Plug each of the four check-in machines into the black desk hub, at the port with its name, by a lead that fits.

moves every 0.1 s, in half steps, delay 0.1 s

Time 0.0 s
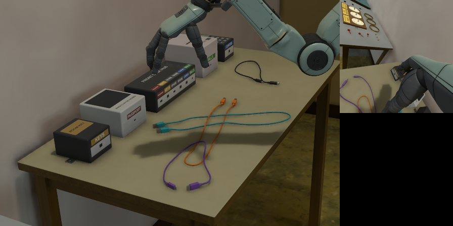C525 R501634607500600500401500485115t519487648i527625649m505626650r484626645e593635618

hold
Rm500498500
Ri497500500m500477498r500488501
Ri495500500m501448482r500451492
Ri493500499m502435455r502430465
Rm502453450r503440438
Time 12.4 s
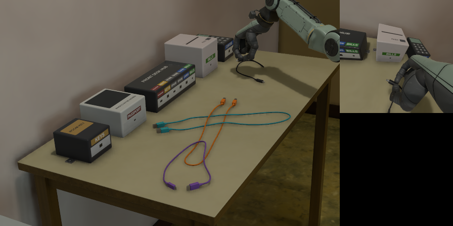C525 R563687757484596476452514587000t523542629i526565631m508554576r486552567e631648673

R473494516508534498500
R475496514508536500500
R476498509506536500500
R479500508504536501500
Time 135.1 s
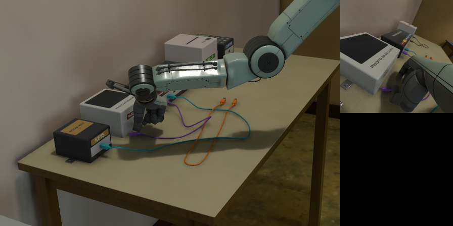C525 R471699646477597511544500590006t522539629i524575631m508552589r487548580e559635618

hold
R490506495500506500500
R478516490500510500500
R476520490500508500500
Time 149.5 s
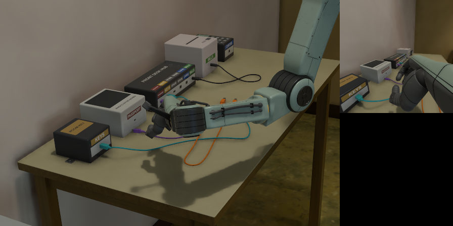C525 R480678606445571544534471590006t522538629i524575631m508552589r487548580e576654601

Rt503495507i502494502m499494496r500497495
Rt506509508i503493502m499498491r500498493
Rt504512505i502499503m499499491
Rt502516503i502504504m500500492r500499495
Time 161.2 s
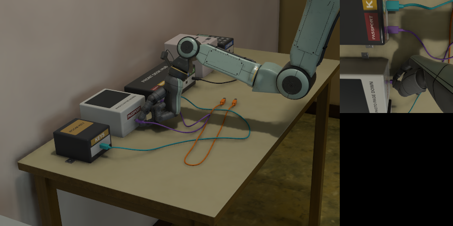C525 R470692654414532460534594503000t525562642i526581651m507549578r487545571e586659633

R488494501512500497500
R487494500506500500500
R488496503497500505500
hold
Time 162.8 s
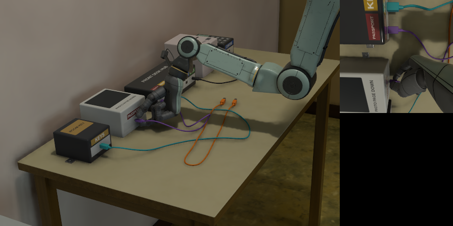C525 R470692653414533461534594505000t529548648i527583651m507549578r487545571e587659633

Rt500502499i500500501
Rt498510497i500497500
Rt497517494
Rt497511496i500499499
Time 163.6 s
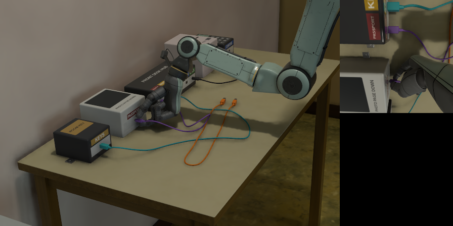C525 R470692653414533461534594506000t526553646i527584651m507549578r487545571e587659633

R501500498502500499500
R502498493515500494500t500498501i500501500
R504498491528498488500i500501499
R502498487533498486500t500498500
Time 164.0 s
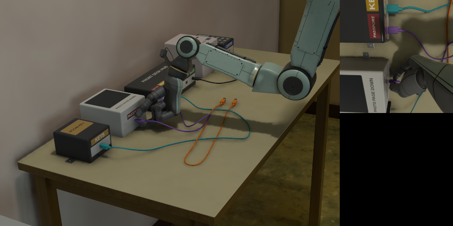C525 R471692653416539463537592513000t526550648i527584651m507549578r487545571e587659632

R500498487533498486500t500499500
R502500487533498484500
R502500487533498484500
R502500487533500484500
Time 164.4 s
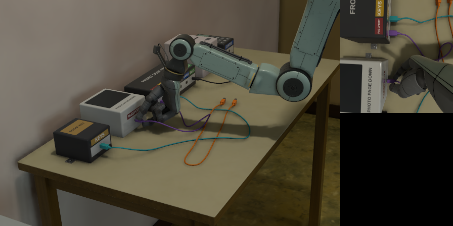C525 R472693650423559476548579539000t526548648i527584650m507549578r487545571e583659628

R503500489533500484500
R503502489533498484500
R503502489532498487500
R502500493519498493500
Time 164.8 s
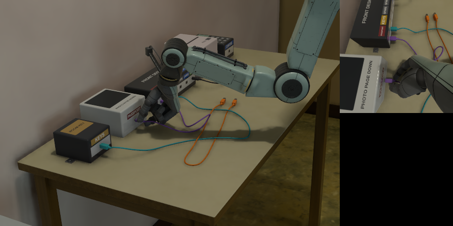C525 R473693649430570490555563555000t526548648i527584650m507549578r487545571e581658626

R501500498505500496500
hold
hold
Rt502511496i501492501
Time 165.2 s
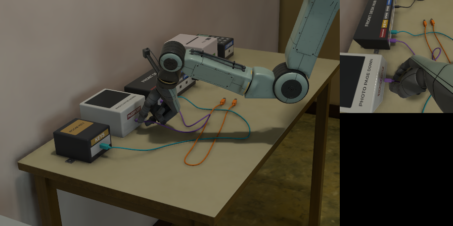C525 R473694648432573493557558558000t526548648i527584650m507549578r487545571e579658624

hold
Ri500492500
Ri499490499
Rt500505498i499489498
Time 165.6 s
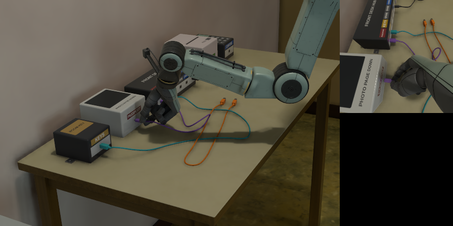C525 R473694648432573493557558558000t527557645i527578651m507549578r487545571e579658624

Rt501507496i500489498
Rt501511494
Rt502514492
Rt501516491
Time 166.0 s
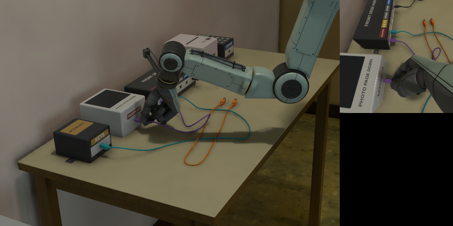C525 R473694648432573493557558558000t527557645i528576651m507549578r487545571e579658624

Rt501517491
hold
hold
R496502501504500499500
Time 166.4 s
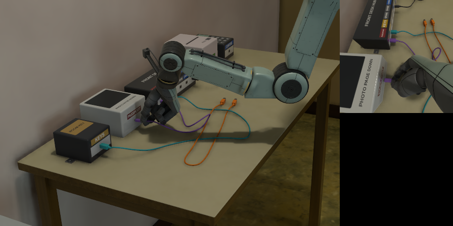C525 R473694648432573493557558558000t528559643i528578652m507549578r487545571e579658624

R492502502508500498500
R490500503506500498500
R488500503
R487498506
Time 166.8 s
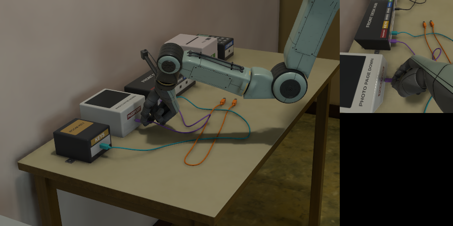C525 R472694648433574496558555560000t526561643i527579652m507549578r487545571e578657624

R483498507t503497502
R481496506t505496503
R479496506t507498502
Rt508499502
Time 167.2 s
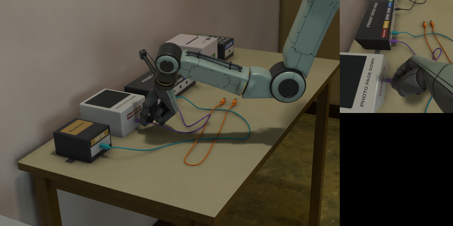C525 R471694649433575496558555560000t526558645i527577652m507549578r487545571e577657624

hold
Rt505500500
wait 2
R487498504
R490498503
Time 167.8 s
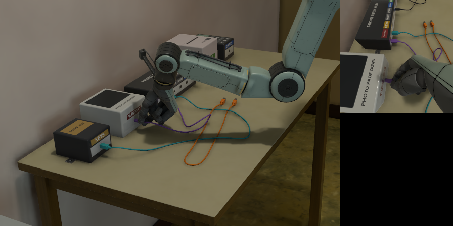C525 R471694649434575496558555560000t527557645i527577652m507549578r487545571e576657624

R494498500
R496498499
R496498499t500503498
Rt500506496
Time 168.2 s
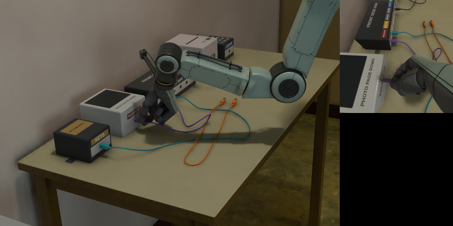C525 R472694649433574496558555560000t528557646i527577652m507549578r487545571e577657624

Rt500508494
Rt500509494
Rt500510495i500509501
Rt500511496i500509500
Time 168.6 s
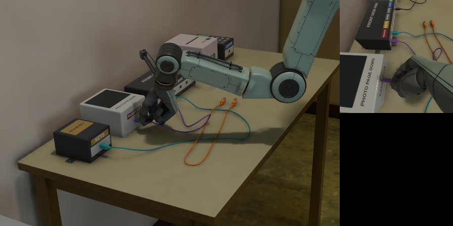C525 R472694649433574496558555560000t527558643i527577652m507549578r487545571e577657624

Rt499511497i499508499
Rt500509497i499508499
Rt500506499i500510500
Rt499500501i501509501
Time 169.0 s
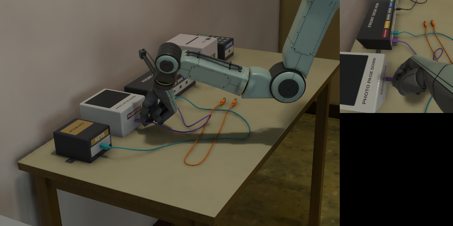C525 R471694648433574496557556560000t526566641i527589651m507549577r487545571e577657624

Rt498493503i501503501
Rt498485505i501498500
Rt497480505i500497500
Rt502494502
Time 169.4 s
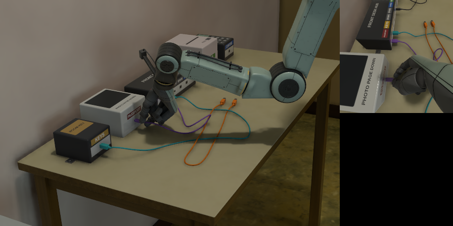C525 R471694649433574496557555560000t525560644i528594652m507549577r487545571e577657624

Rt503504498i499501499
Rt504509497
Rt502506498
Rt501503499i500492499
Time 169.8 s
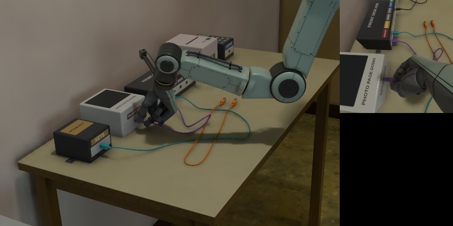C525 R471694649433574496557555560000t527557645i527593651m507549577r487545571e577657624

Ri501491501
Ri501491501
Ri500491500
Ri500488499
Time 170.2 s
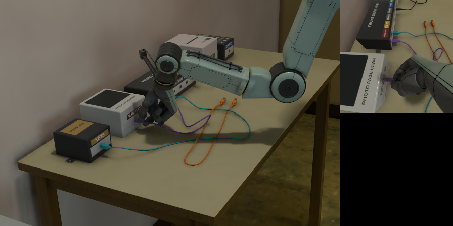C525 R471694648433574496557555560000t528559644i528586652m507549577r487545571e577657624

Ri500487498
Rt500502499i500486497
Ri500485496
Rt499506498
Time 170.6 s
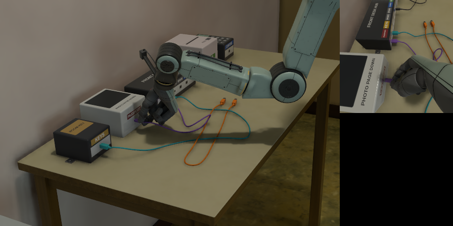C525 R472694649433574496558555560000t528557645i527578652m507549577r487545571e577657624

Rt499508497
Rt498510496
Rt499511495
hold
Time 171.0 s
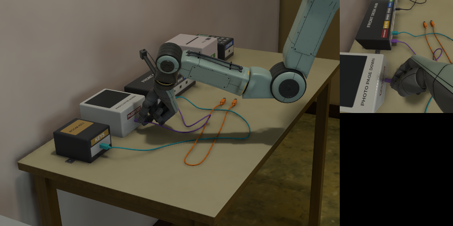C525 R472694648433574496558555560000t528558645i528577651m507549577r487545571e577657624

hold
R492498502
R488496503
R485496504
R483498505t501501499
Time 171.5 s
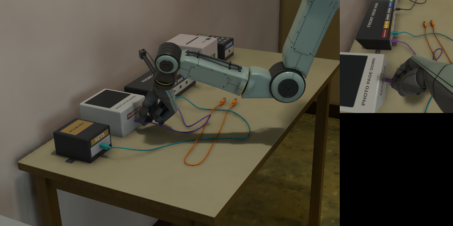C525 R471694649433574496558555560000t527559644i527578651m507549577r487545571e577657624

R479496508t502501499
R478496509t503501499
Rt504502499
Rt504502500
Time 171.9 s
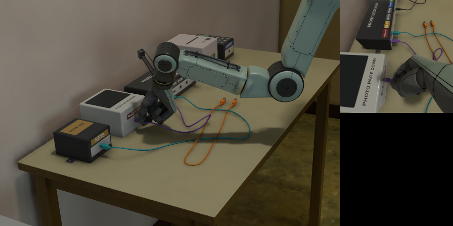C525 R471694649434575496559555559000t526559644i527579651m507549577r487545571e575657624

Rt502502500
hold
R478496509
R476496511
R474496512
R472496512
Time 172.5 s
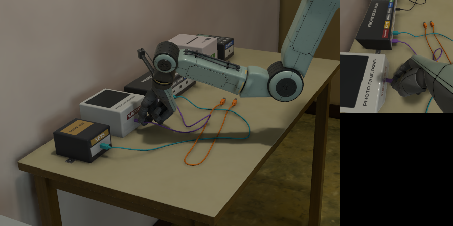C525 R471694649434575496559555559000t525559644i526580652m507549577r487545571e575656624

hold
Rt503500500
Rt506499500
R476496509t508499500
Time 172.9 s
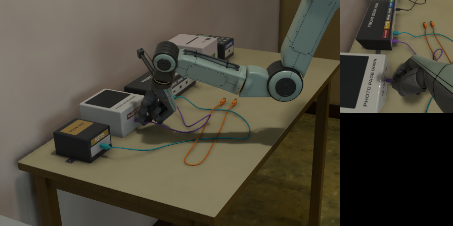C525 R471694649434575496559555559000t525560643i526580652m507549577r487545571e575656625

R481498507t510499501
R487498504504496505500t509499501
R490498503504496507500
R494498502
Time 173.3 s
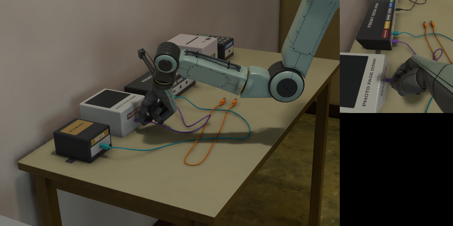C525 R471694649433574496558555560000t528559644i527579652m507549577r487545571e577657624

R494498502501496504500
hold
R490496503
hold
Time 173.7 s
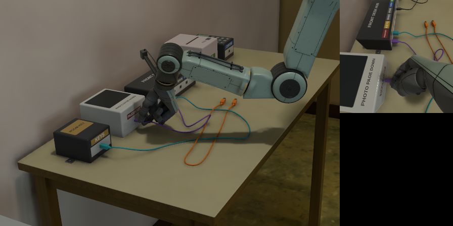C525 R472694649432574495557556561000t529558644i528578652m507549577r487545571e578657624

R490496503t498502499i500509500
Rt497502499i500510500
Rt496503498
Ri500511500
Rt501499500i500509500
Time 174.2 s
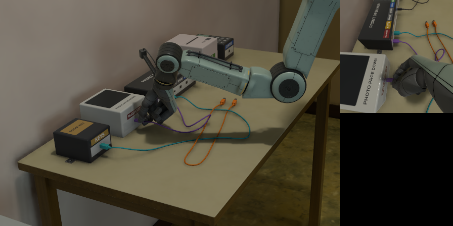C525 R470693649432573495556556561000t525562643i528588652m507549577r487545571e577657624

Rt504496501i500504500
Rt503495503i500499501
Rt503497502
Rt502500501
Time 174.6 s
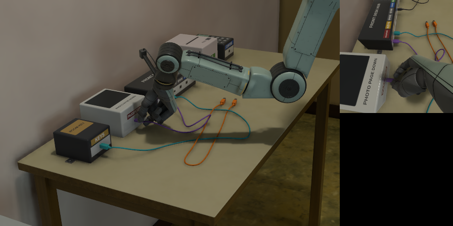C525 R471693649432573495556556561000t526559644i528593652m507549577r487545571e578657624

Rt500500501i500499500
Rt500501500
hold
Rt500499500
hold
R502498499t500498501
R504492499t500497501
R511484501
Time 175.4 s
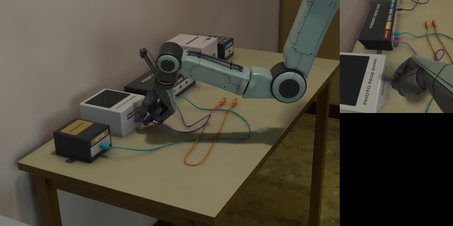C525 R471693649432573495556556561000t526559644i528592652m507549577r487545571e578657624

R519476501t502500500i500501499
R530466502504496499500i500502499
R537462506507490496500t502502499i500503498
R542480509510482493500i500501498
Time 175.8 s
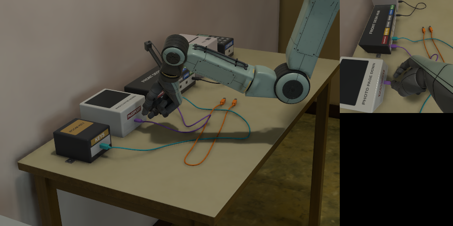C525 R477686650433574495554553565000t527559644i528594651m507549577r487545571e582658624

R543502511516474489500
R539514514519472488500
R536516517518472489500
R533510520517470487500
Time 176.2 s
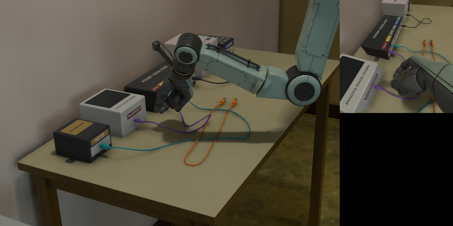C525 R485687652440580492545542579000t528560644i528594650m507549577r487545571e588660624

R531502520519470486500
R531500520519472486500
R531500520517472487500
R533504520517472487500
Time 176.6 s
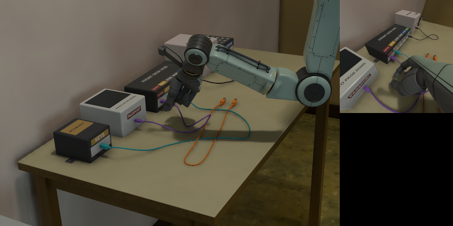C525 R493688656451587491528526592000t528560644i528594650m507549577r487545571e596661624

R531506520519472488500
R530506516518474489500
R524502512514480490500
R515502508508488493500
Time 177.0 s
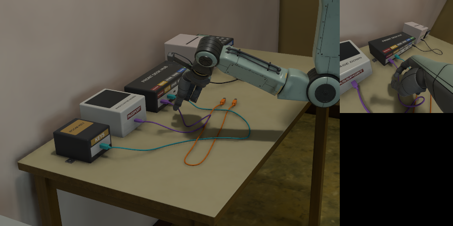C525 R500689660462592493510512599000t528560644i528594650m507549577r487545571e604662623

R505502503
hold
hold
hold
B500500506
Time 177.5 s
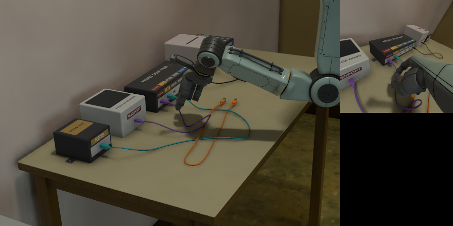C525 R502690661464593494507509599000t528560644i528594650m507549577r487545571e605662623

B500500517
B500500530
R499500498 B500500540
B500500548
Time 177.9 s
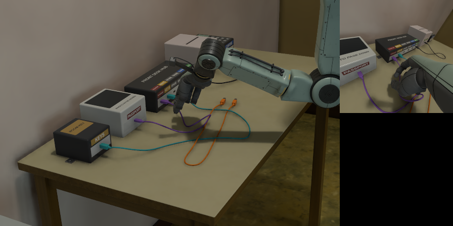C525 R499690650464593491499509600000t528560644i528594650m507549577r487545571e606662621

R499500498 B500500554
B500500558
B500500559
B500500558
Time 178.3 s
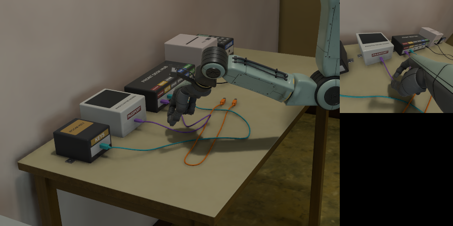C525 R496690630466593486484509598000t528560644i528594650m507549577r487545571e606662618

B500500555
B500500549
B501500540
B501500530
